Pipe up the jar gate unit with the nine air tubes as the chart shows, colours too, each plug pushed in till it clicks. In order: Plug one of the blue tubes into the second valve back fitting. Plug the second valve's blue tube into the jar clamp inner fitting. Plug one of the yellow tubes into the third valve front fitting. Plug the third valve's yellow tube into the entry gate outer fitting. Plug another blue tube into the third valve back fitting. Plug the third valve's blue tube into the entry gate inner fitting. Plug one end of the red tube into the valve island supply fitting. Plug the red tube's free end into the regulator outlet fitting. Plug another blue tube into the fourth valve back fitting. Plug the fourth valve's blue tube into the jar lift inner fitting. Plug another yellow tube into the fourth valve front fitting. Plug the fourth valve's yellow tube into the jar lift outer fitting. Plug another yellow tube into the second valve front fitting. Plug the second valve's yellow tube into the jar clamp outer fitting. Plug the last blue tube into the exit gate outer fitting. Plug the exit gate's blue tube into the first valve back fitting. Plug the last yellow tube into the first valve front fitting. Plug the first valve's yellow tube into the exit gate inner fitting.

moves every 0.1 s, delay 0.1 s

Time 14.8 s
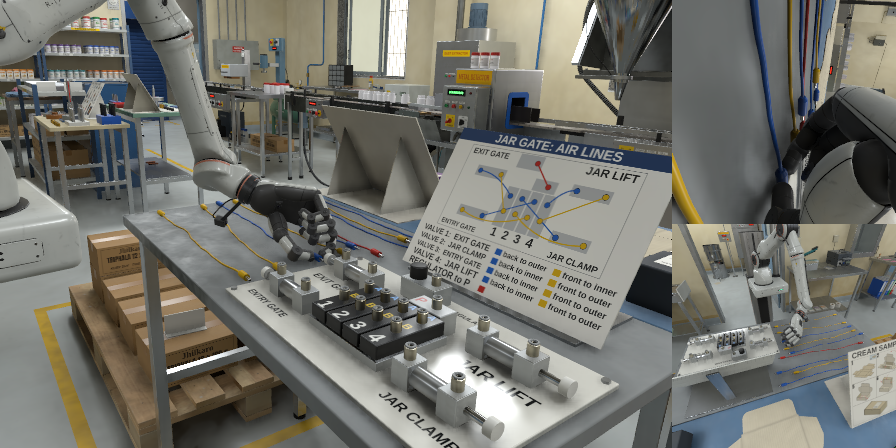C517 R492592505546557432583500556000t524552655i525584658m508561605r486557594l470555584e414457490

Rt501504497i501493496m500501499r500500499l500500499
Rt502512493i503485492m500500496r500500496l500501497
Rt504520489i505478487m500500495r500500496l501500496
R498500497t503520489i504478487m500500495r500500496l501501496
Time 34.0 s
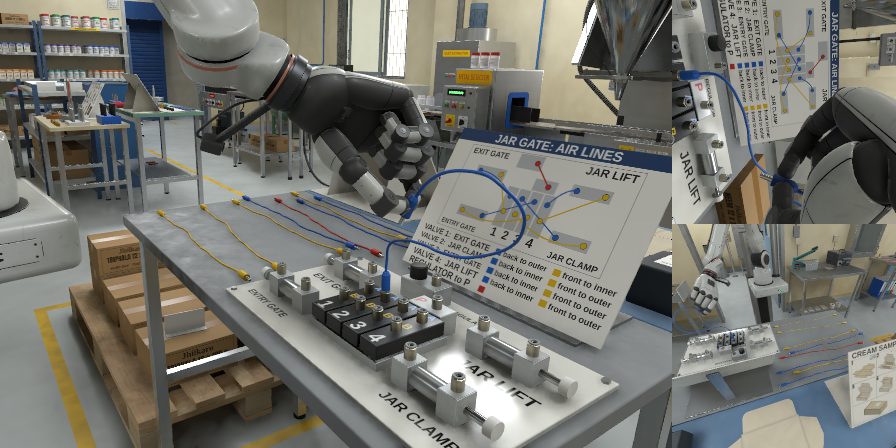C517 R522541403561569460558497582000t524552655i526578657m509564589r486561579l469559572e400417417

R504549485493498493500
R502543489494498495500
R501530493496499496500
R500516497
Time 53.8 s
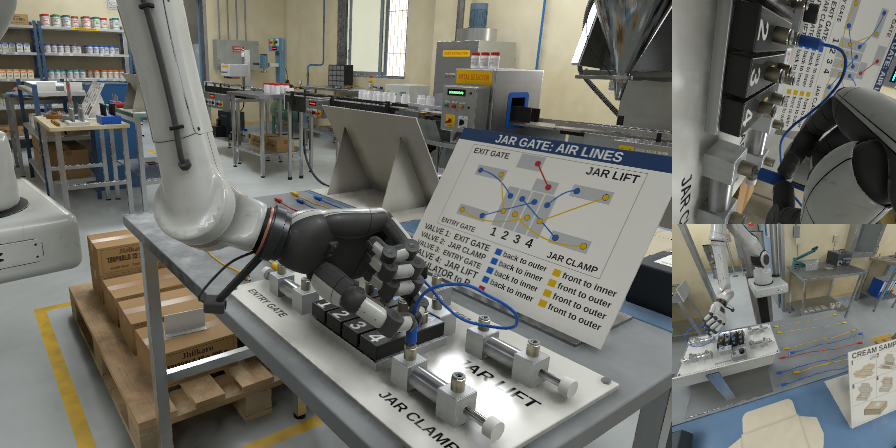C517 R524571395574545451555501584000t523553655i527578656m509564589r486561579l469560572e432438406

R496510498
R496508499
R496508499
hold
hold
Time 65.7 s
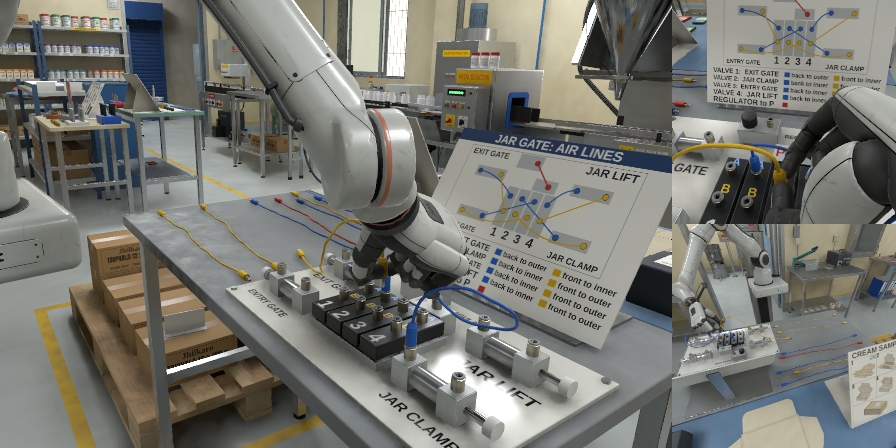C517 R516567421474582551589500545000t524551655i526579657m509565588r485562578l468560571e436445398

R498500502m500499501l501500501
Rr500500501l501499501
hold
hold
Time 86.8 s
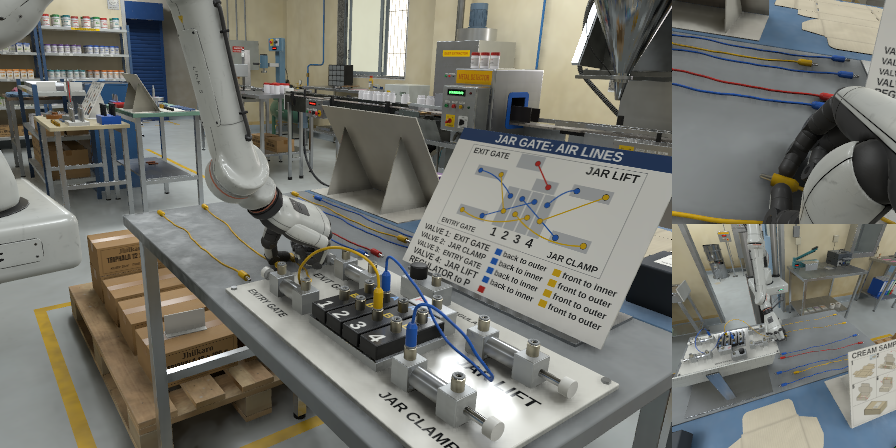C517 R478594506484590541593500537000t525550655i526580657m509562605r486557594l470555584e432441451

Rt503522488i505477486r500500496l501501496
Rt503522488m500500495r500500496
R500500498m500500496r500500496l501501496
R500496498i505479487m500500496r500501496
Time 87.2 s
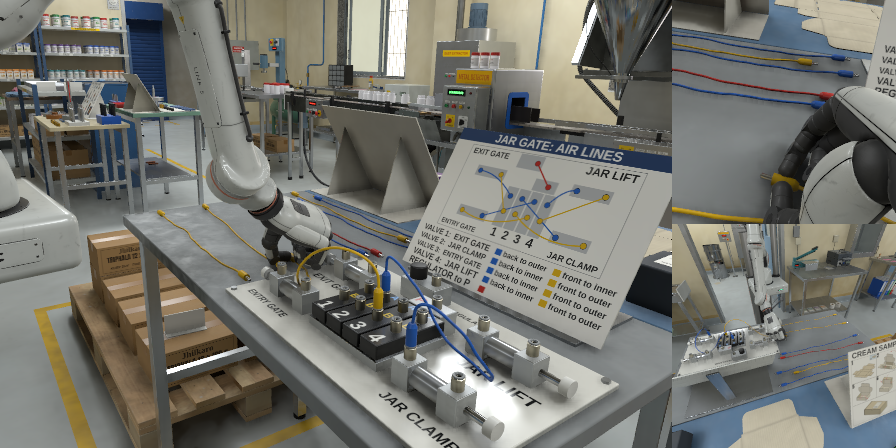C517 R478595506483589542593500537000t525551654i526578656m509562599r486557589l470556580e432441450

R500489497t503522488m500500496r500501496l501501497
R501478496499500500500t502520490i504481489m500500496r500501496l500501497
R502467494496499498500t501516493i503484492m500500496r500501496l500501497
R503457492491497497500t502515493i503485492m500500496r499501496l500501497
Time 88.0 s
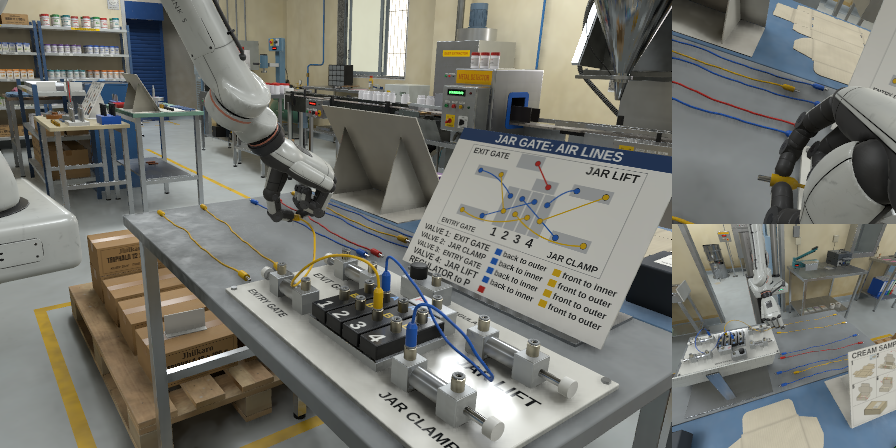C517 R481570500488597521591502541000t524551655i529578657m510563589r486560580l469559572e411423443

R503468492482499493500
R502472491483499493500
R502475490483500492500
R504476489483501491500
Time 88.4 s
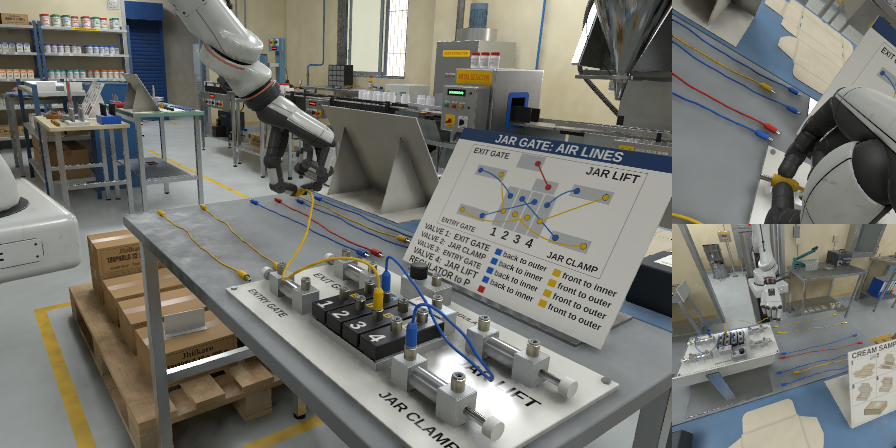C517 R483556494498600496591503541000t524552655i526578657m510564589r486561580l469560572e397417440

R504477487484502491500
R502480484484503491500
R500483481483504491500
R498488479483504491500
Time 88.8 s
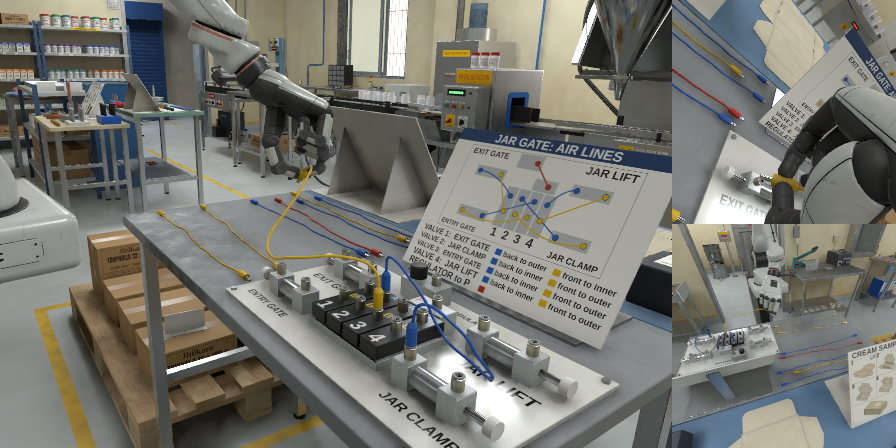C517 R485547487511596473593500537000t524552655i526578657m510564589r486561580l469560572e390415439

R496494477483504492500
R493500477483503492500
R492505478482503493500
R492510479482502494500
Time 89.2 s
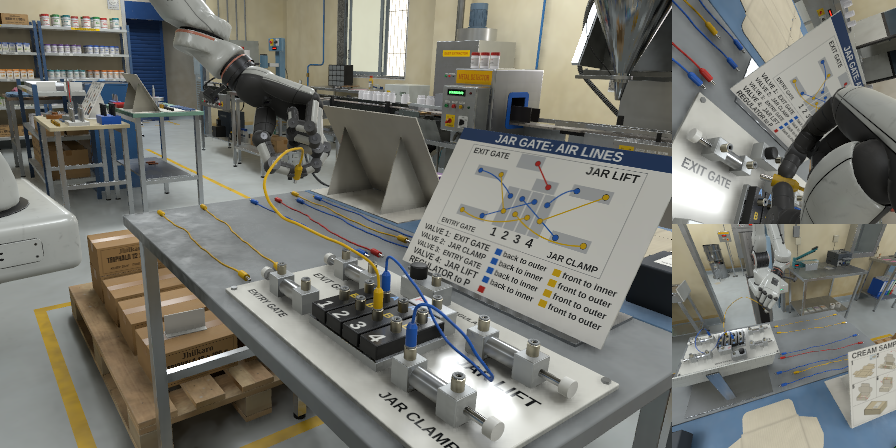C517 R484544476520584450594497533000t524552655i526578657m510564589r486561580l469560572e388415440

R492515481482502494500
R493519482481501494500
R493522484481500495500
R493526486482499495500
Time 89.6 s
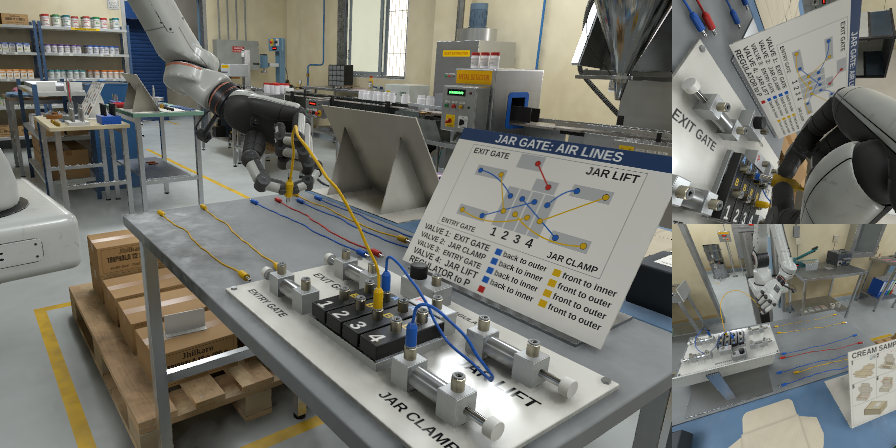C517 R481550467525566429595498531000t524552655i526578657m510564589r486561580l469560572e394419450

R494527486483499495500
R495525488486499497500
R497520491491499498500
R498510495
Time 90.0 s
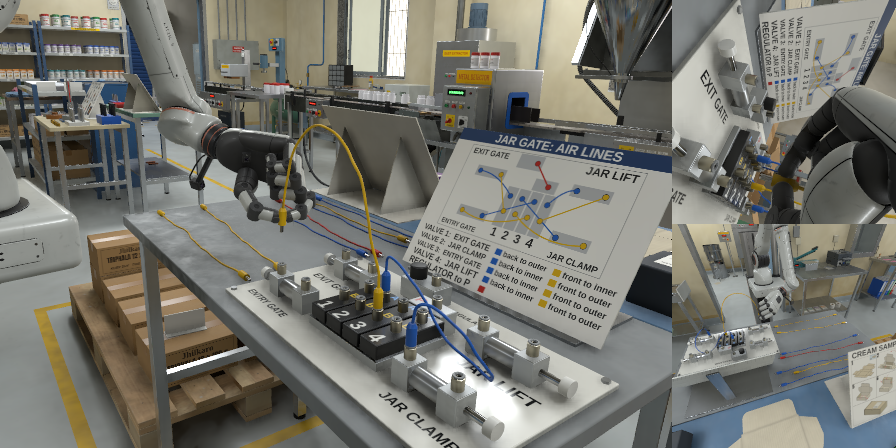C517 R479560461529547417594500533000t524552655i526578657m510564589r486561580l469560572e404429466

R499502498499500500500t504523488i504479487
Rt504520489i504481488
Rt504516491i503485491m500500499r499501498l500500499
Rt502512494i501489494m500500498r499502498
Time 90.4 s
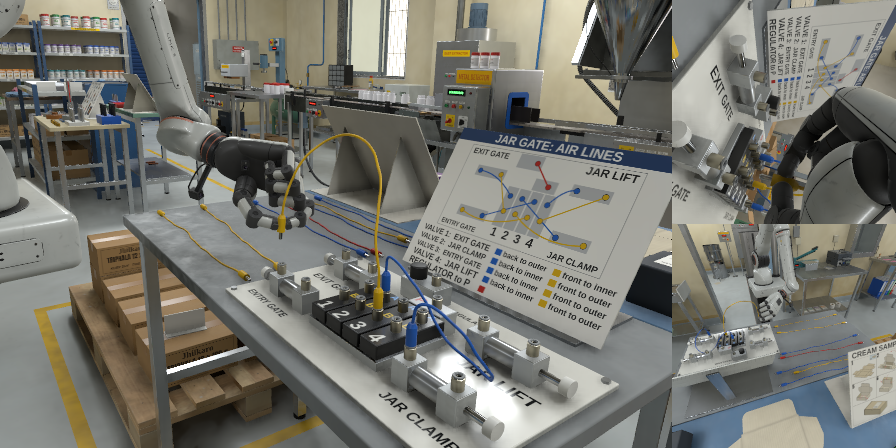C517 R479561460530545416594500533000t524551655i527578657m510564589r486561579l469560572e405432469

Rt502511495i500490495m500500499r500501499
hold
R499500499m500500501
R499511499499500498500
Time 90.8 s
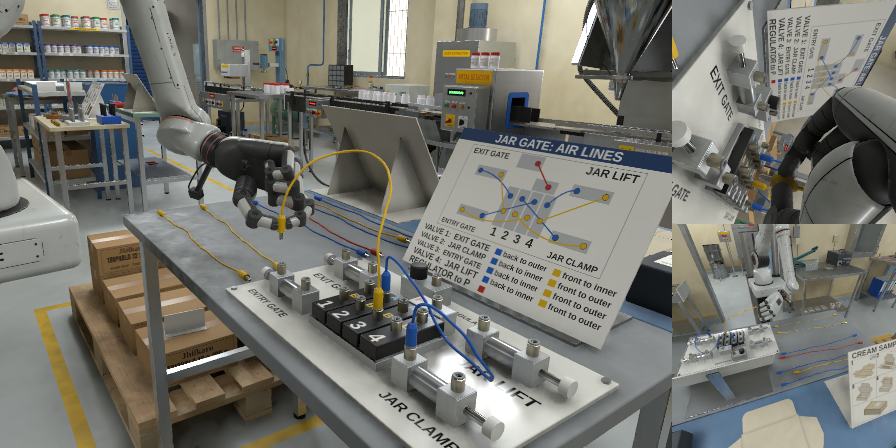C517 R479561460529545416594500533000t525551655i526578657m510564587r486562578l468560571e405432469

R499525498498500495500
R499526499498500495500r500500501l501500501
R499516500t502513494i502488493m500500501
R499507499t503515492i503486491
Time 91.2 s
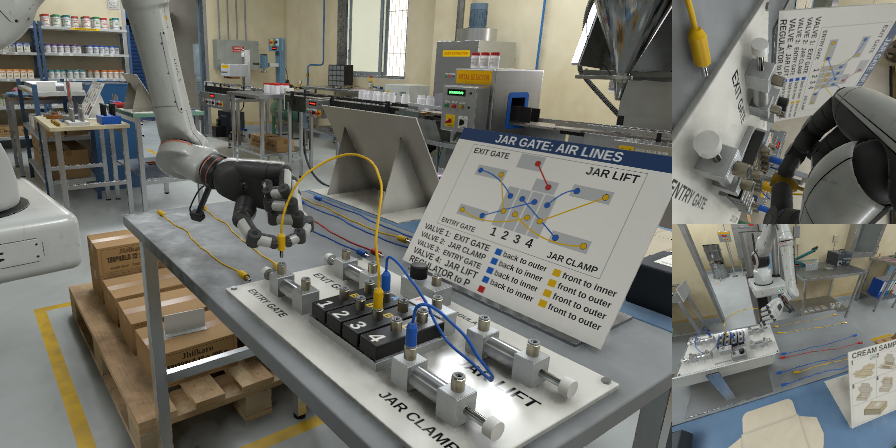C517 R479570460532542415594496533000t525551655i526578657m510564588r486562579l468560572e410440477

R500505498t502516492i503485491
R500504499t502511494i502490494m500500499r499500499l500500499
R500503500t502511495i502490495
Rl501500500
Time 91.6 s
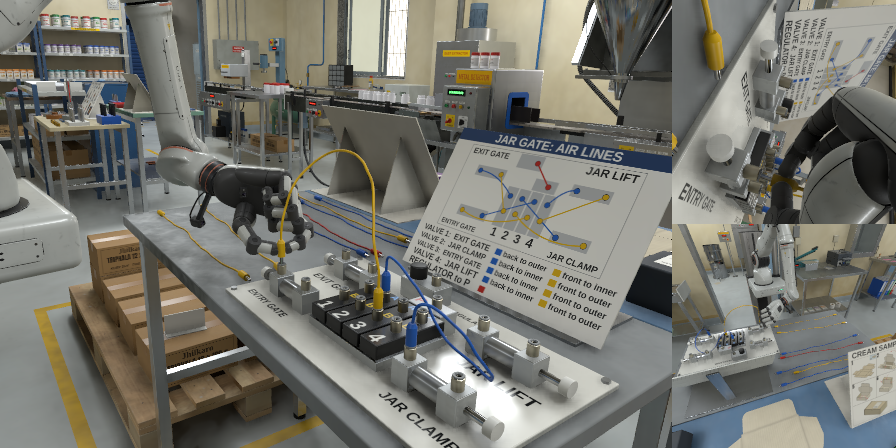C517 R478572460532542415594496533000t525551654i526578657m510564588r485561579l468560572e411442479

Rm500500501
hold
hold
hold
R499503498
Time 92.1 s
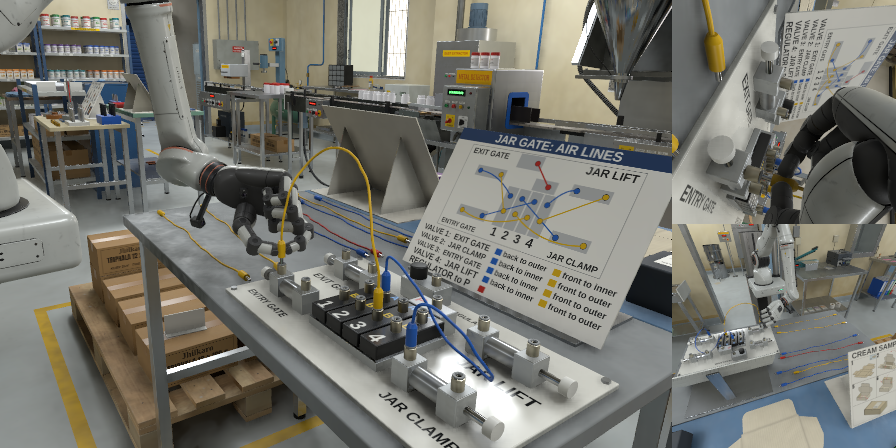C517 R479572460532542415594496533000t525551655i527578657m510564589r485561579l469560572e411443479

R498506498
R498508498t502513494i502488493
R498508498t502515492i502485491
R498509497t503517491i503483490
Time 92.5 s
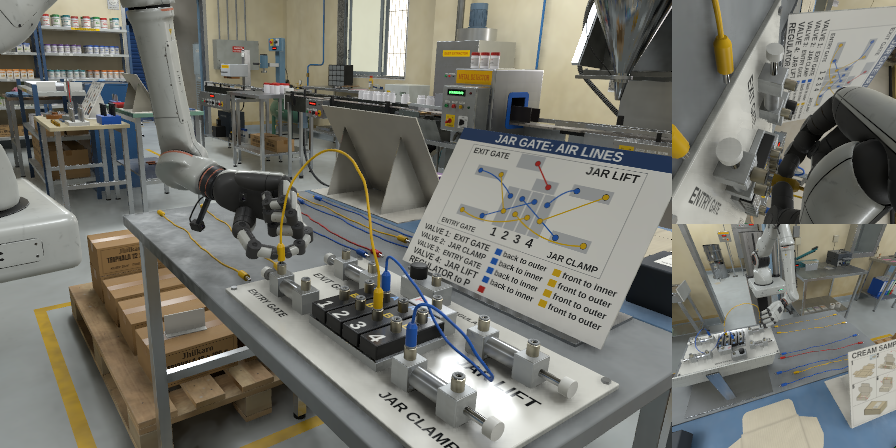C517 R478574460532542415594496533000t524552654i526578657m510564589r485561579l469560572e412444480

R498510497t504519490i504481488
R498509497t505521490i505479487
Rt505522489i505477486
hold
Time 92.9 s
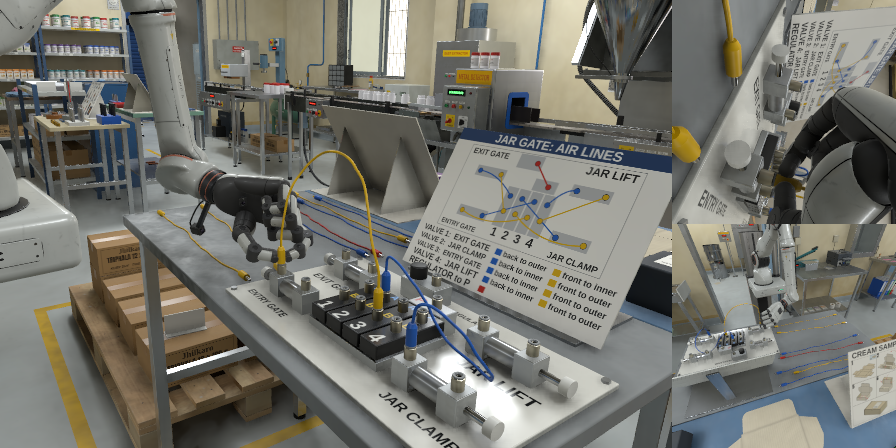C517 R478576460532542415594495533000t522553654i526579657m510564589r485561579l469560572e412446481

hold
R499503498t504516492i504482490
R499502498500500500500t501506498i501494497l500500501
R500501498t500499500i500501500l500500501
R499500499l501500500
R498499502t501498500i500502500l501500500
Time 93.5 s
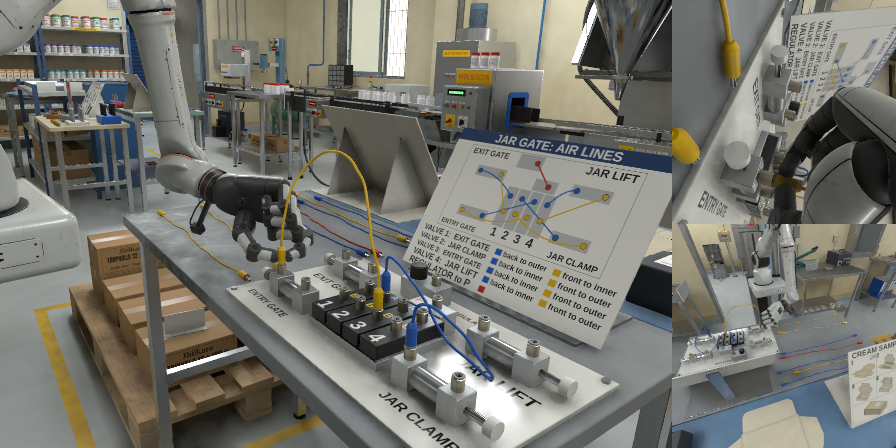C517 R478576461532543415594495533000t521551654i526580657m510564589r485561579l468560572e412445481

R497496506t501498500i500502500
R494489514t500494500i499507500m500499502r500499502l500499502
R491481520t501493500i499509499m500499508l501497506
R490467522501499501500i499506499m499499508r501497508l501498505
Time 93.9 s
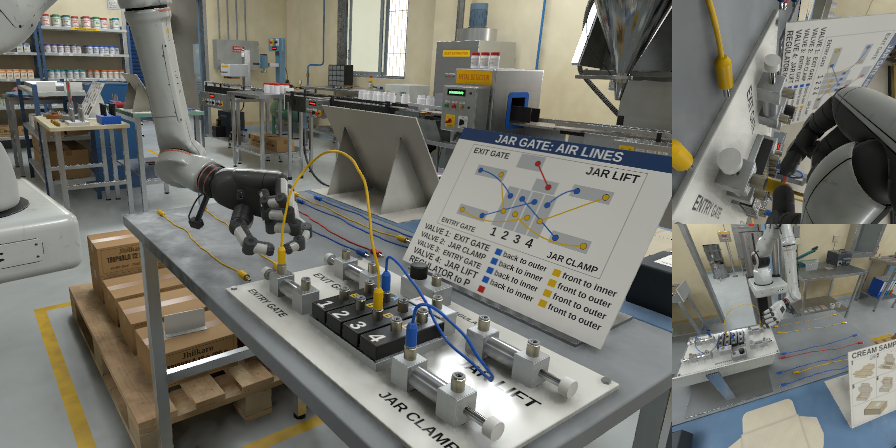C517 R476573465532542415594495533006t522547654i525585657m510564590r485561580l468559573e410444482

R493456521502498502500t502498500m499500509r500498505l502498507
R504454522502497502500m499499508r500498509l501500504
R516461526502496502500m500500503r500499507l500500502
R528475531502496502500m500500503r500499506l500500502
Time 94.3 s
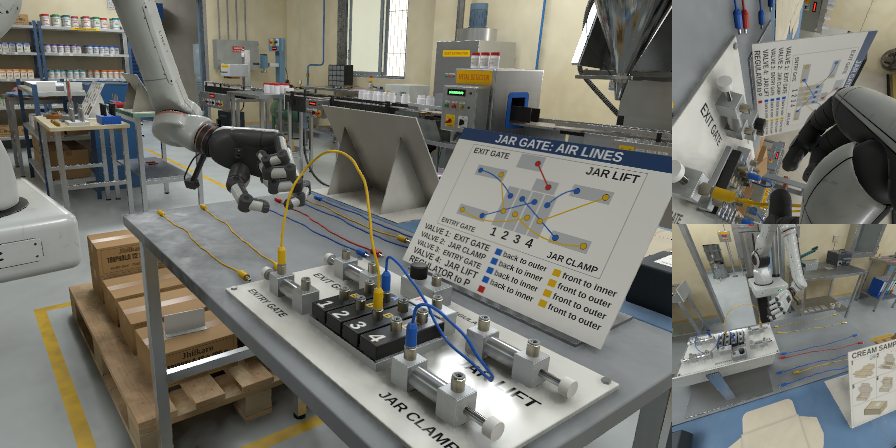C517 R476556476535545418593496537011t524544654i525590657m509562602r486558589l469557581e400433474

R536488535502496502500m500500503l500500502
R539499535503496503500m500500503l501500502
R539506535504495503500m500500502l501500502
R537514534504494502500l501499501
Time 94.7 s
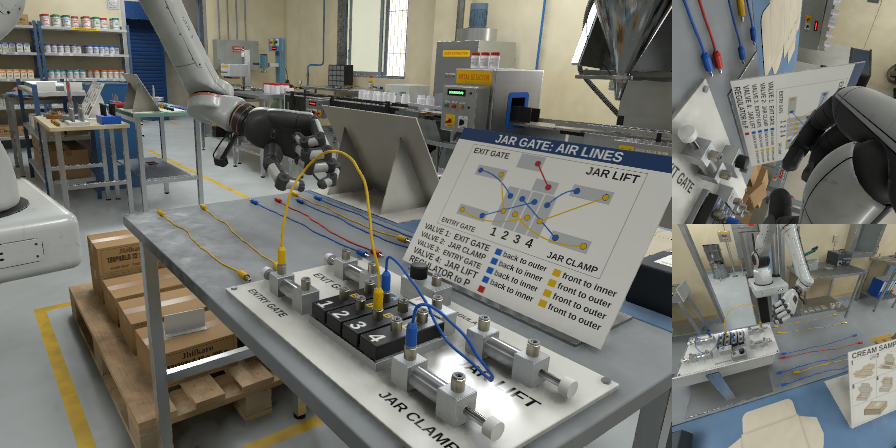C517 R492552491537550421591499542011t524544654i525590657m509562604r486557594l469557583e403433472

R533523533504494501500l501499501
R529531531504494501500
R524537528504494501500l500499501
R519542525503495501500
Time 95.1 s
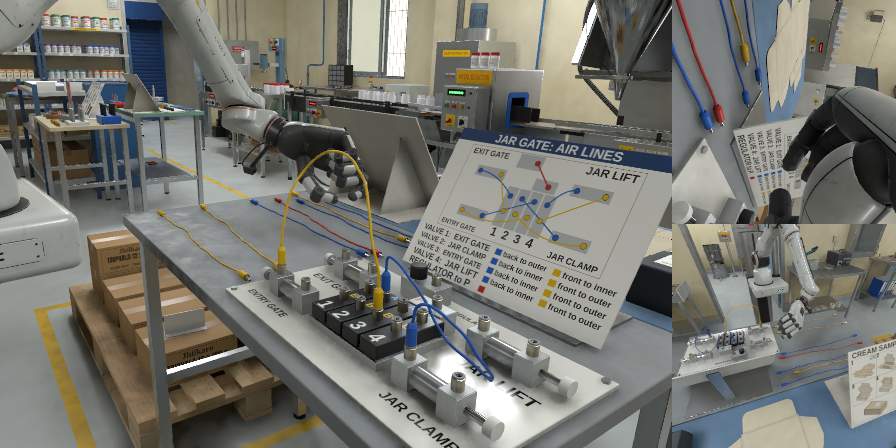C517 R507563506540554426588500548011t524544654i525590657m509562605r486557594l470556584e412444479

R515544522503495501500
R512539518503496501500
R508529512
R504516506
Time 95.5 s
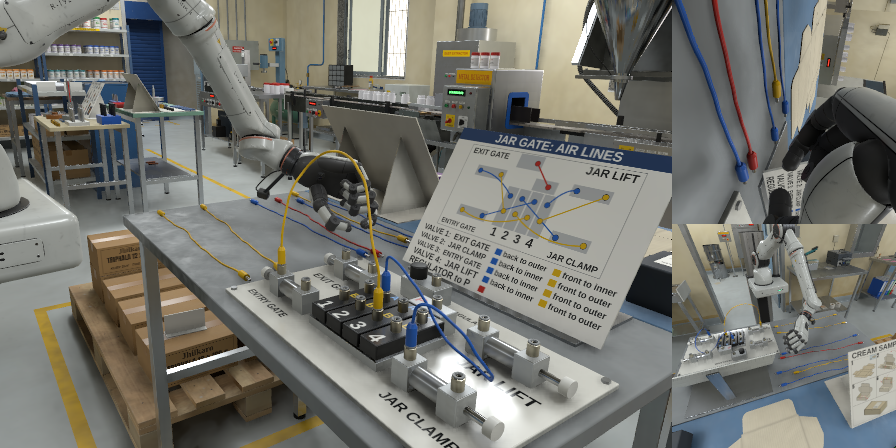C517 R513581516542557429586501552011t524544654i525590657m509562605r486557594l469555585e419459487

hold
hold
R500499498501499500500
hold
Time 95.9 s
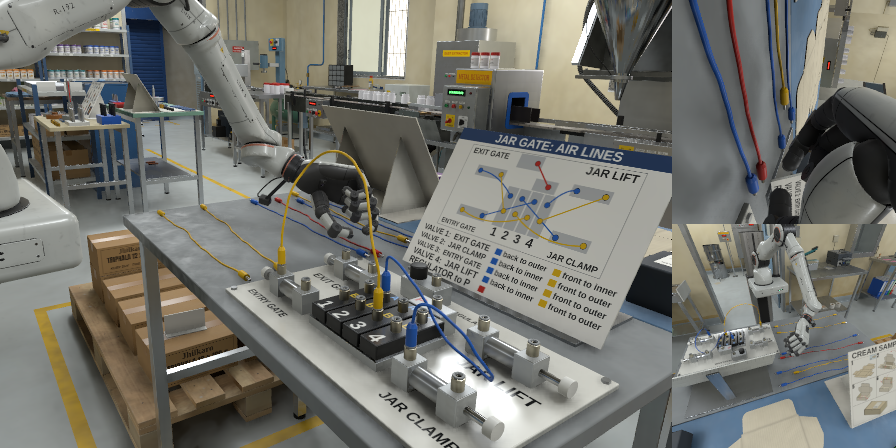C517 R514583517543557430585500553011t524544654i525590657m509562605r486557594l469555585e420462489

R499501499t500502500i500497500
R497508501500498500500i500498499
R496515502500497500500t501508498i502492497m500500497r500501497l501501497
R497516501500498500500t500499500i500499500m500500501r500501500l501500500
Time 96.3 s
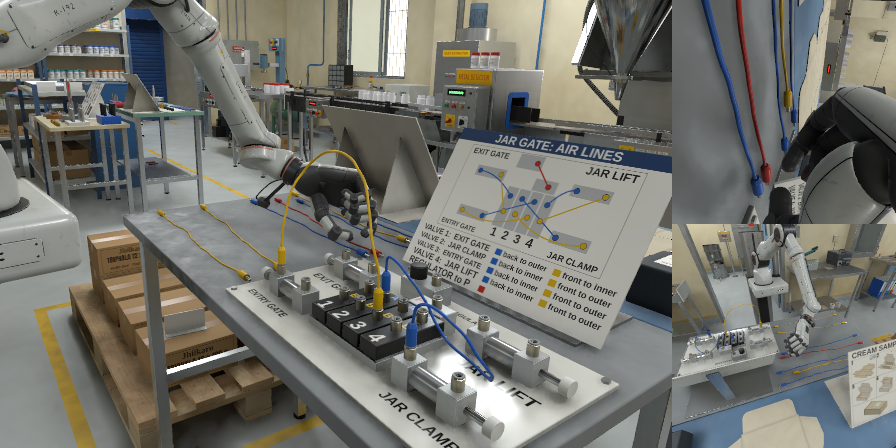C517 R514586517544557431584500555008t524546654i525588656m509562605r486557594l469555584e420463489

R498514500t501504498i501495498m500500499r500500499l501500499
R499510499t499498501i499501501m500500502r500500502l500500502
R499507499t500502500i500497500m500501500r500499500l500501500
R500504499t500506498i501494498m500500496r500501496l500501497
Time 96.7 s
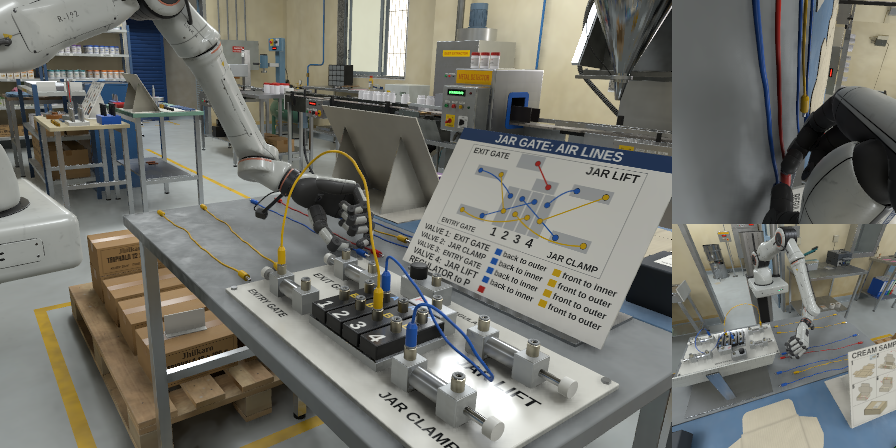C517 R513592518545557431583501555004t525548653i525585655m509561604r486557593l470556584e421467491

R500503499t500499501i500501501m500500501r500500501l500500501
Ri499504502r500500502l500499502
Rt500495503i499506503l500500502
Rt500496502l501500500
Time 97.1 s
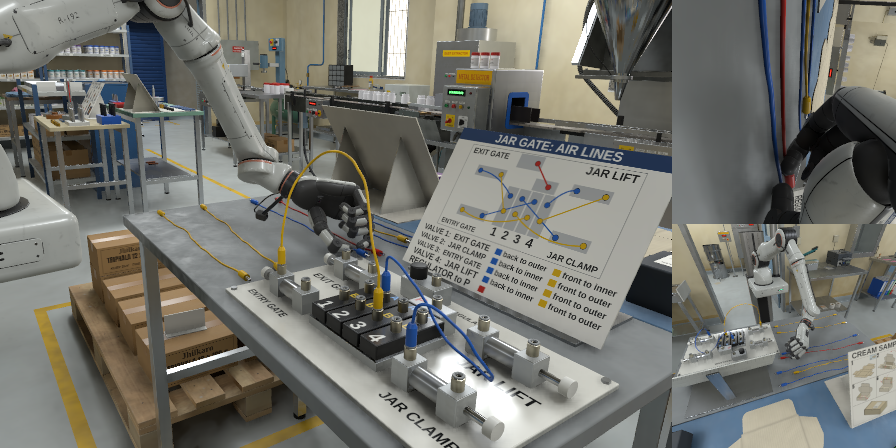C517 R513593518545557432583500555003t524549654i525584656m509561605r486557594l469555585e421468491

Ri499503502l501500500
hold
Rt501498501i499503501
hold
